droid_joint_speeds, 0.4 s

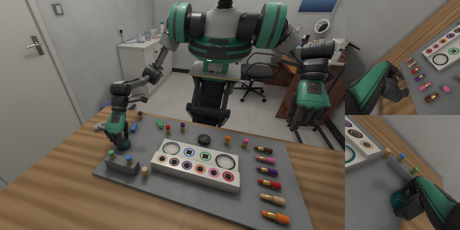R joints 19 25 -4 93 31 -68 -6, 553 -297 810, 0 0 -100, 98 18 0, 32, tips 15 14 124, 15 77 125, 6 44 70, -10 40 62, -21 39 56. L joints 12 50 1 131 42 -91 30, 440 285 977, -1 0 -100, -100 -1 1, 15, tips 15 -26 124, 15 -68 126, 6 -44 75, -10 -40 66, -22 -39 60. Torso joints 274. Base. Camera 928 51 1292, -77 -26 -59, -32 95 0

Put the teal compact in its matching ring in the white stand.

[0.01, 0.01, 0.00, 0.02, 0.00, -0.03, 0.01, 0.83, 0.000, 0.000, 0.000, 0.000, 0.000, 0.000, -0.001, 0.000, -0.010, 0.000, 0.002, -0.011, -0.002, 0.003, -0.007, 0.00, 0.00, 0.00, 0.00, 0.00, 0.00, 0.00, 0.85, 0.000, 0.000, 0.000, 0.000, 0.000, 0.000, 0.000, 0.000, 0.000, 0.000, 0.000, 0.000, 0.000, 0.000, 0.000, 0.000, 0.000, 0.000, 0.000]
